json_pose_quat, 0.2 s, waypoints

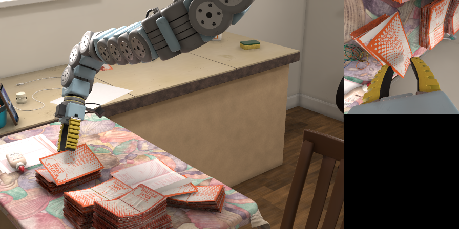R 617 211 99, -44 47 -77, -87 1 50, 46. Camera -696 822 796, 73 -56 -39, -61 -79 -2
{"arm": {"position": [0.617, 0.211, 0.099], "rotation": [0.010, 0.616, -0.710, -0.343], "gripper": 0.046}}

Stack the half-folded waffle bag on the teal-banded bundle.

{"arm": {"position": [0.630, 0.212, 0.130], "gripper": 0.056}}
